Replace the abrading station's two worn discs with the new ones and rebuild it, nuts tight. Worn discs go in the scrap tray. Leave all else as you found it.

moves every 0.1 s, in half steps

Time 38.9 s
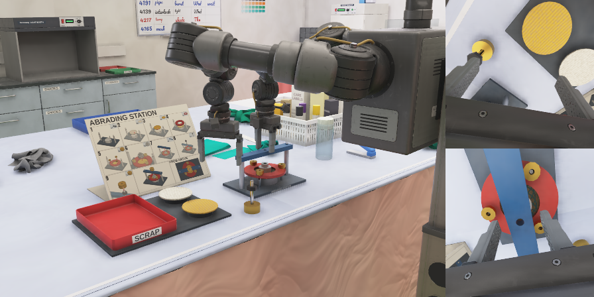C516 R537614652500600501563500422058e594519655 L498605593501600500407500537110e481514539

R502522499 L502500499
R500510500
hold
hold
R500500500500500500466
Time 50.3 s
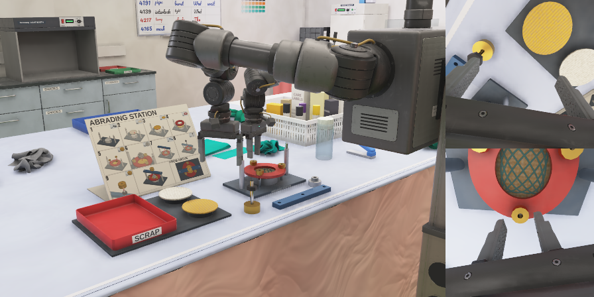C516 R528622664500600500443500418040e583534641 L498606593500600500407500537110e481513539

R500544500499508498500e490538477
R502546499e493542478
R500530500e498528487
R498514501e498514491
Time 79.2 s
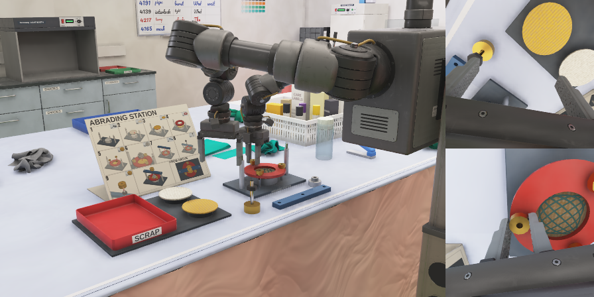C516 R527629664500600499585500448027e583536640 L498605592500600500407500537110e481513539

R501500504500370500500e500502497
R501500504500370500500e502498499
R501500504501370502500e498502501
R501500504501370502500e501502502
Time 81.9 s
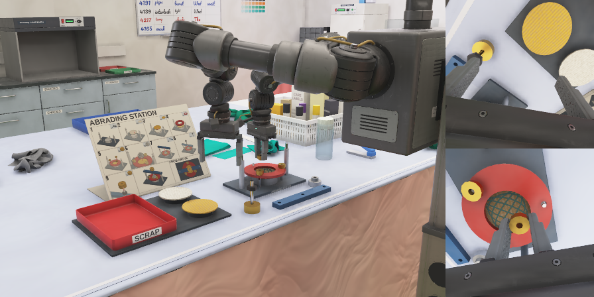C516 R534622657500600501444499583027e592527653 L498606592501600500407500537110e481513539

R574506409498618501500
R573508410499616498500
R566514415499614498500
R560522423499610498500e514536509
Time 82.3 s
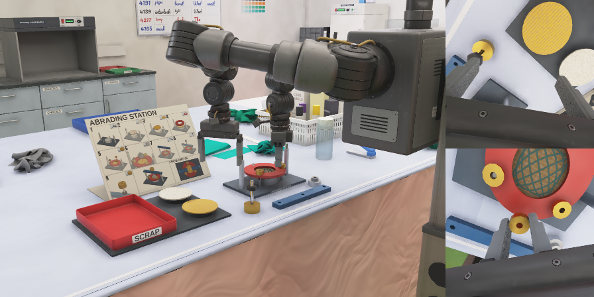C516 R550623637499600501531500595027e601534662 L498605593501600500407500537110e481513539

R545546444499588498500e500522497
R531570464499566498500e496530491
R517584482499546498500e496550488
R507580492500532500500e502556489
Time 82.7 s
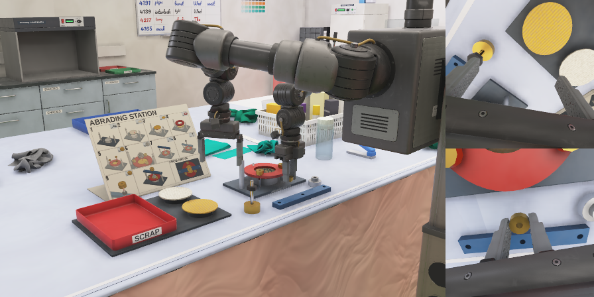C516 R556636628500600500573500568027e600541661 L498606592500600500407500537110e481513539

R502560499500518500500
R500538500
R500518500
R502506499501500502514
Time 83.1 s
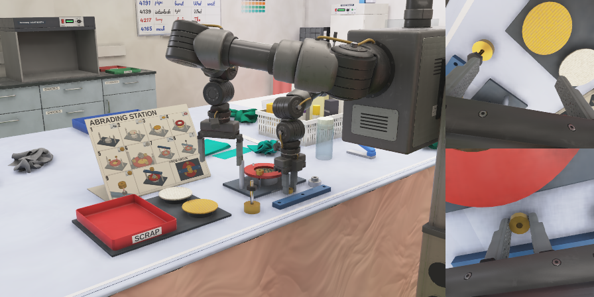C516 R557645628501600500578499562027e600548659 L498605593500600500407500537110e481513539

hold
hold
hold
hold
hold
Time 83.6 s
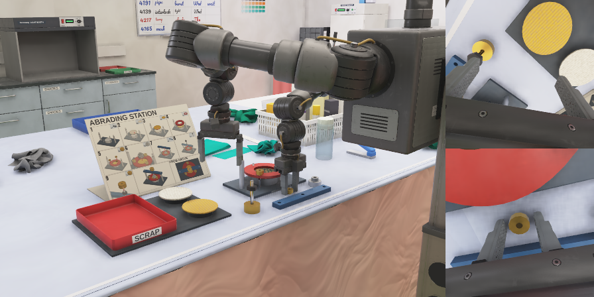C516 R557645628500600501578500562041e601548659 L498606593500600500407500537110e481513539

R500466500500508500500
R500436500500520500500e498456511
R498424501500554500500e501440514
R500434500499588498500e496436508
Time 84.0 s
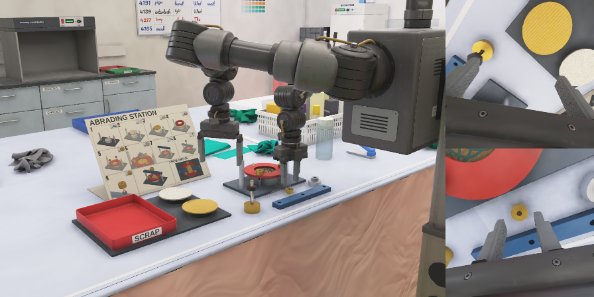C516 R557635628500600501588500548041e601541661 L498606593501600500407500537110e481513539

R497442500499610498500e499444506
R494448502500614500500e496448501
R486456505500614500500e496456498
R478466507500614500500e488462491 Le500502500
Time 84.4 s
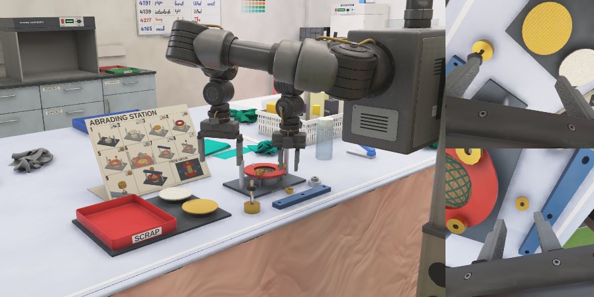C516 R555624629500600500593500464041e600530662 L498606593500600500407500537110e481513539

R466480511499616498500e481472484
R456488515500616500500e478486481
R450498520500614500500e480502477
R446500521500614500500e474510475
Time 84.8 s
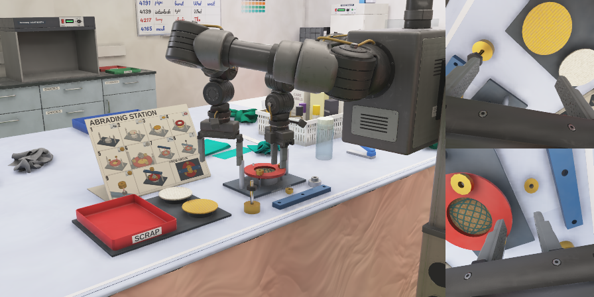C516 R546622632500600500539500408041e596527658 L498606592500600500407500537110e481513539

R446502521500614500500e473514470
R446502521500614500500e472508466
R444504519500614500500e468514461
R447502520501606502500e472518463
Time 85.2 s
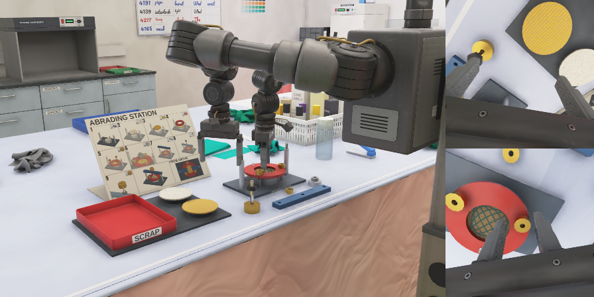C516 R535622637500600499462500408041e590529651 L498606593500600500407500537110e481513539

R467502512501570502500
R488500507
hold
hold
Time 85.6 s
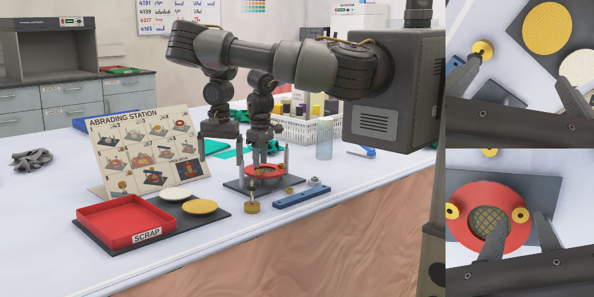C516 R532622638500600500443500418041e588532648 L498606593500600500407500537110e481513539

hold
R500520500500488500500
R500538500500478500500
R502544499500482500500
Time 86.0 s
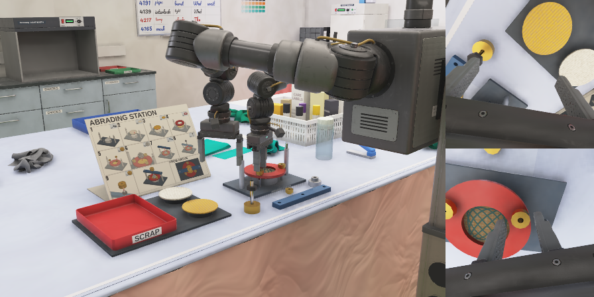C516 R532627638500600500451500413041e587534647 L498606593500600500407500537110e481513539

R500532500
R500518500
hold
hold
R500498500500500500474
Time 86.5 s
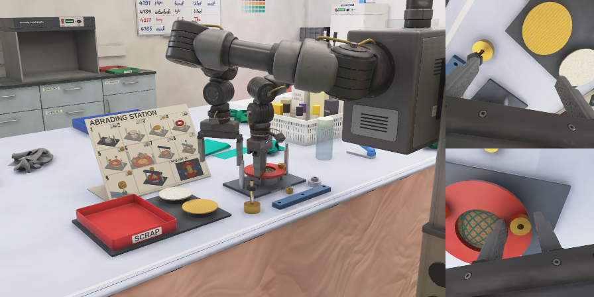C516 R532630638500600500452500412041e587537646 L498605593500600500407500537110e481513539

hold
hold
hold
hold
hold
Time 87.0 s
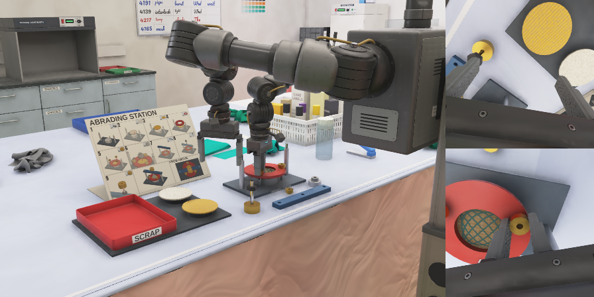C516 R531630638500600500452499412026e587537646 L498606592501600500407500537110e481513539

hold
hold
R501500502503452500500
R501500502501402502500
R503500500500374500500e491468494
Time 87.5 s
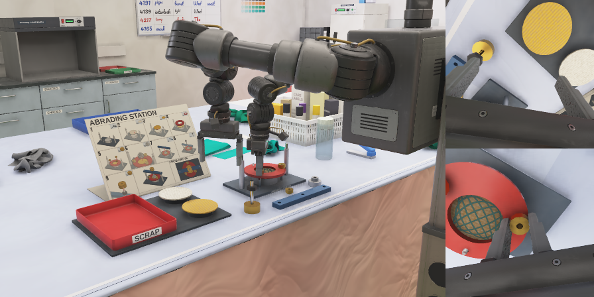C516 R531630638499600500481500402025e587535646 L498605592500600500407500537110e481513539

R503500500500370500500
R503500500502370499500
R503500500502368499500e495490494
R503500500502370499500e499504498
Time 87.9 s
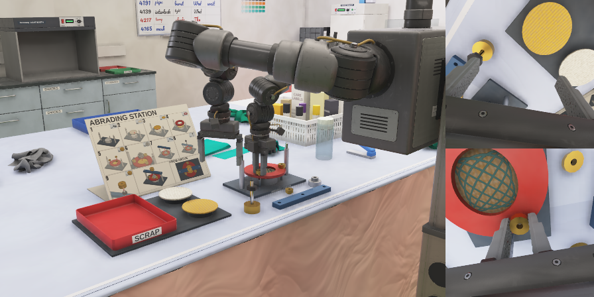C516 R531630638500600499565500424025e585530644 L498605592501600500407500537110e481513539

R502500503500372500500e498504501
R502500503500372500500e497500500
R502500503501372502500e498500501
R501500502501372502500e501500502
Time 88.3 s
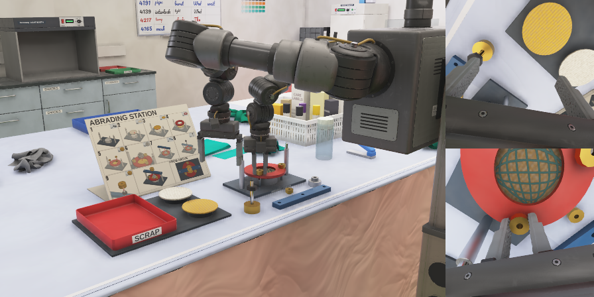C516 R531630637500600499600500503025e585530644 L498605592501600500407500537110e481513539

R501500502500372500500e500500497
R501500502501372502500e498498501
R501500502501372502500e500494500
R501500502500372500500e499500498
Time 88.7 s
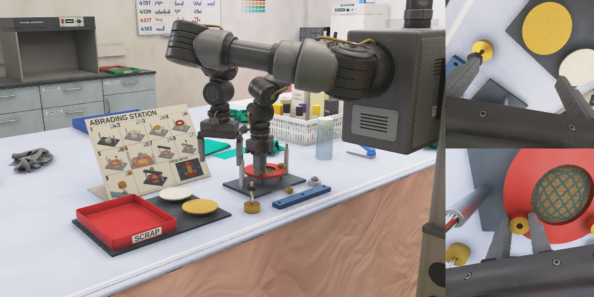C516 R532630638500600500551500586025e585530644 L498605593500600500407500537110e481513539

R501500502500372500500e502500499
R501500502500372500500e501502502
R501500502500370500500e503502500
R501500502500372500500e503500500
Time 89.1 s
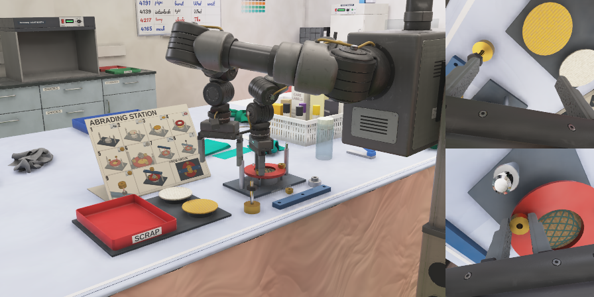C516 R532630638500600500466500594025e585530644 L498605592501600500407500537110e481514539

R501500502500372500500e502496499
R501500502500372500500e497496500
R501500502500372500500e501498502
R501500502500372500500
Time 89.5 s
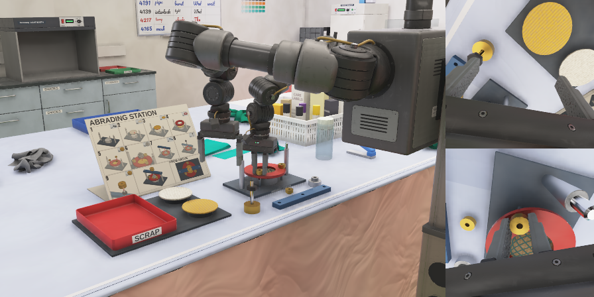C516 R531630638500600501405500532025e585529644 L498605592501600500407500537110e481513539

R501500502500380500500
R503500500500422500500
R503500500500468500512
hold
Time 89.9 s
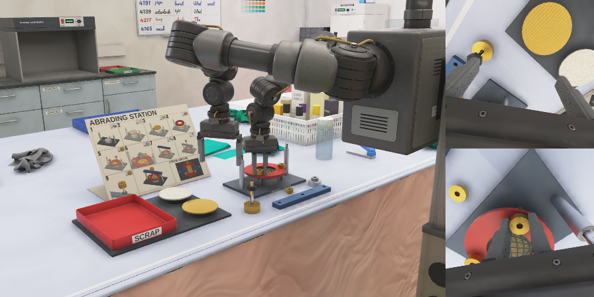C516 R531630638500600501401500486026e584526643 L498606592501600500407500537110e481513539

hold
hold
R499498498500508500500
R499500498500548500500
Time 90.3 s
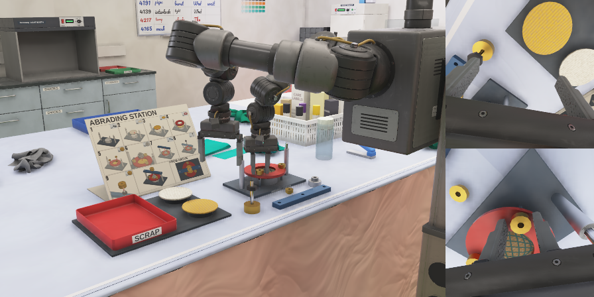C516 R532630638500600501400500491037e584526643 L498605593500600500407500537110e481513539

R499500498500594500500
R501500502500618500500
R501498502500624500500
R502500499500624500500
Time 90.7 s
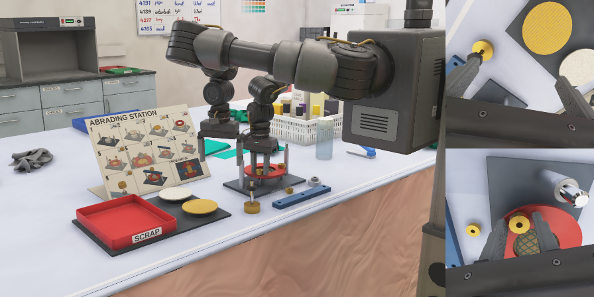C516 R532630638500600500425500566037e586531645 L498605593500600500407500537110e481513539

R499500498500626500500
R500500500500624500500
R500500500500624500500
R502502499500624500500e504514502
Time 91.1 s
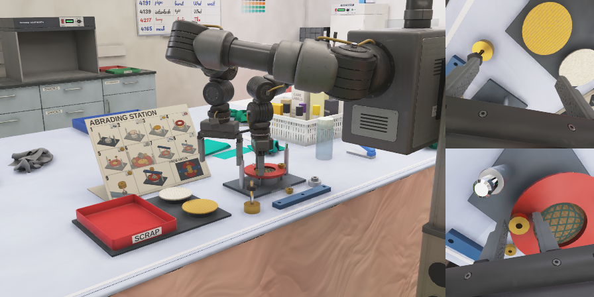C516 R532630638500600500502500600037e587538646 L498606593500600500407500537110e481513539

R502500499500624500500e497502500
R500500500500626500500e500496500
R500500500500626500500e497498500
R500500500500626500500e501500502
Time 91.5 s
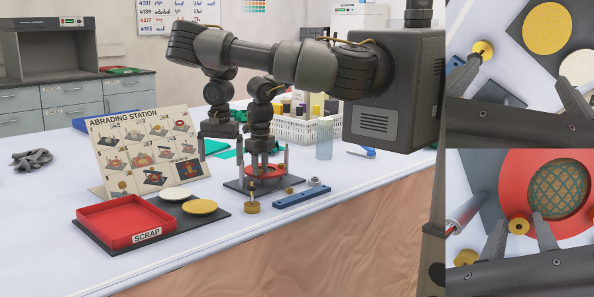C516 R532630638500600500578500562037e587538646 L498605592500600500407500537110e481513539

R500498500500624500500e501502502
R500500500500626500500e501502502
R500500500500624500500e497498500
R502500499500626500500e498498501
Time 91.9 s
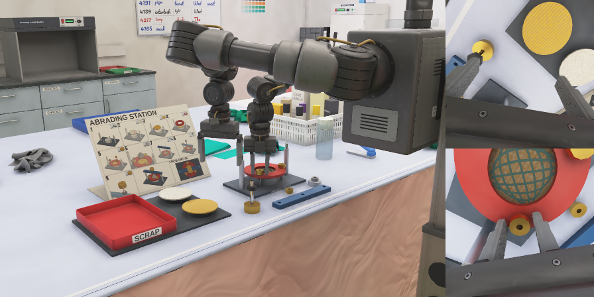C516 R531630638500600500598500480037e587538646 L498605593500600500407500537110e481513539

R502498499500626500500e498502501
R503500500500624500500e500504503
R501500502500626500500e497500500
R500500500500626500500e496500498
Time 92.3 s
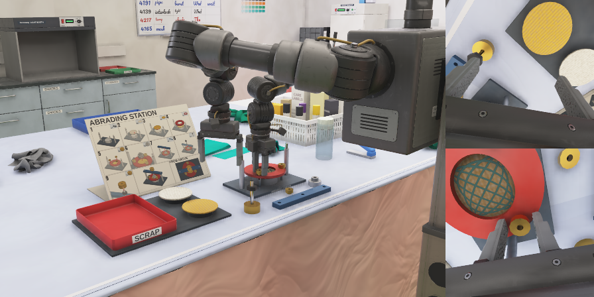C516 R532630638500600500547500412037e588538647 L498605593500600500407500537110e481513539

R499498498500626500500e498498497
R502500499500624500500e500502500
R500500500500616500500e499498498
R500500500500578500500
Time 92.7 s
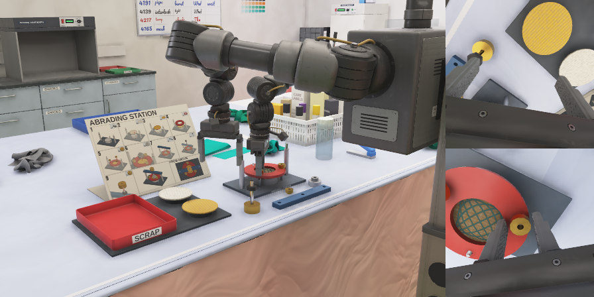C516 R532630638500600500468500405037e587538646 L498606593500600500407500537110e481513539

hold
hold
R502500499498500501500
hold
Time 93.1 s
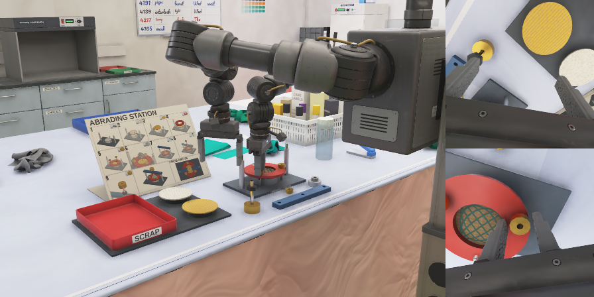C516 R532630638500600500462500408037e587538646 L498605593501600500407500537110e481513539

hold
hold
R501500502500500500477
hold
R500500500
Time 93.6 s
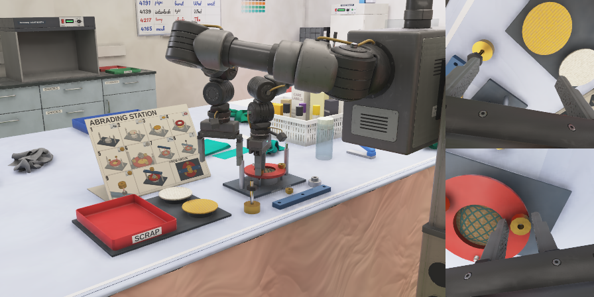C516 R532630638499600500462499408028e588538647 L498606593500600500407500537110e481513539

hold
hold
hold
R501500502502474499500
R501500502502428499500e492476493
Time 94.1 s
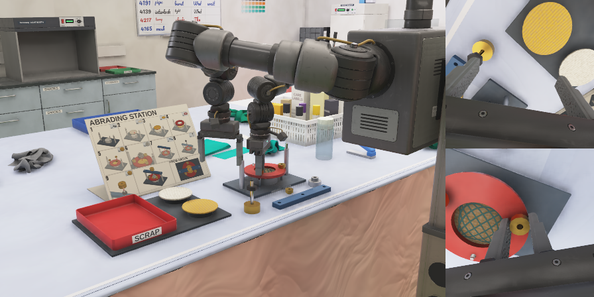C516 R532630638500600500473500404027e587538646 L498605592500600500407500537110e481513539

R501500502502390499500
R500500503502376499500
R498500501502374499500
R500500500502374499500
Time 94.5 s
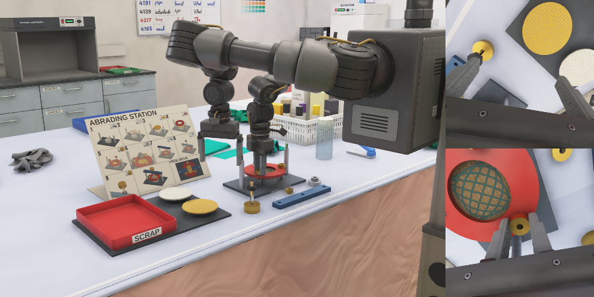C516 R532630638500600500555500416027e586532645 L498605592500600500407500537110e481513539

R500500500500376500500e498484494
R500500500500374500500e499496498
R500500500501374502500e500498503
R500500500501374502500e498496501
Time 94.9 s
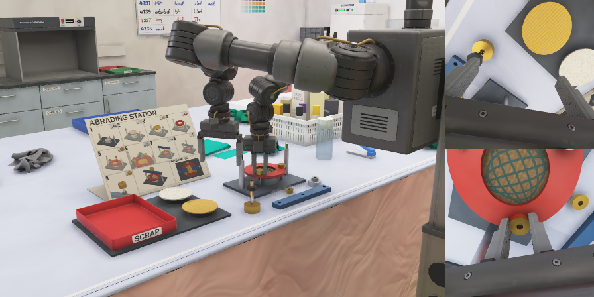C516 R531630638500600500599500488027e585530644 L498605593501600500407500537110e481513539

R500500500500376500500e502502499
R500500500500376500500e500502500
R500500500500376500500e500500500
R500500500500374500500e499498498
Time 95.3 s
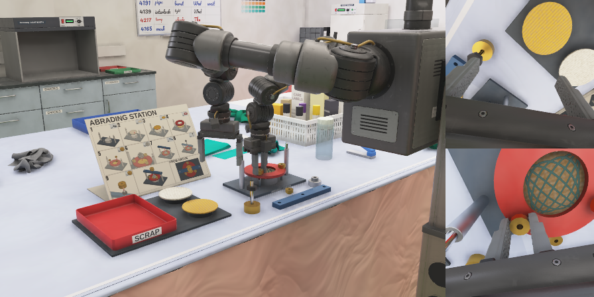C516 R531630638500600500573500568027e585530644 L498606593500600500407500537110e481513539

R502500499500374500500e500500500
R503500500500374500500e500500503
R503500500500374500500e498496501
R501500502500376500500e500500500
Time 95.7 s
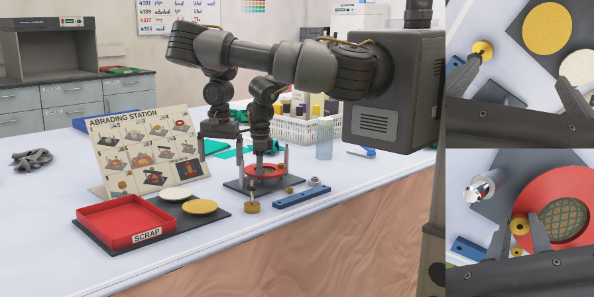C516 R531630638500600500495500600027e585529644 L498606592501600500407500537110e481513539

R501500502500376500500e501504502
R501500502500374500500e501504502
R501500502500374500500e501502502
R501500502500374500500e501502502
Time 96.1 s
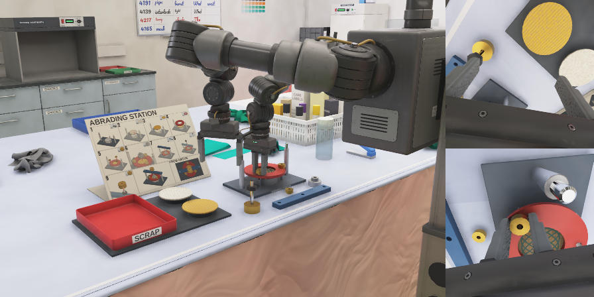C516 R531630637500600500427500568027e585530644 L498606592500600500407500537110e481513539

R501500502500374500500
R500500503500374500500
R500500503500400500500
R500500503500446500500
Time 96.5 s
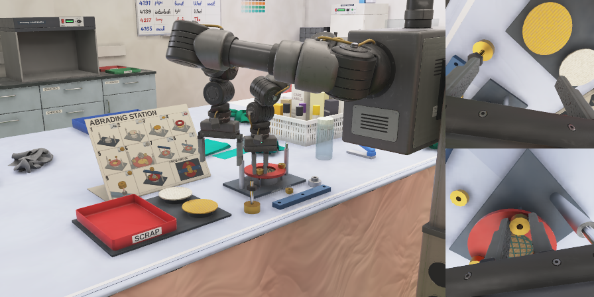C516 R531630637500600500401500489027e584526643 L498605592500600500407500537110e481513539

R500500503500484500510
hold
hold
hold
hold
